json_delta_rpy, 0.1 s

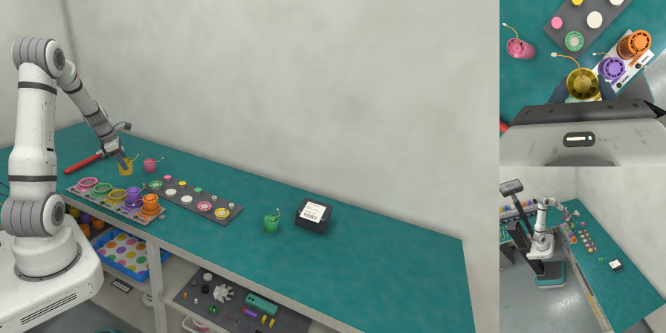R 427 328 156, 32 -14 -94, -39 -92 0, 55. Base. Camera 10 -828 807, 61 62 -48, 74 -67 7

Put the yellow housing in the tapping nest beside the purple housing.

{"arm": {"position": {"x": 0.7, "y": -0.1, "z": 0.1}, "grip": 0.43}, "base": {"forward": 2.1, "left": 1.5, "turn_left": 1.8}}
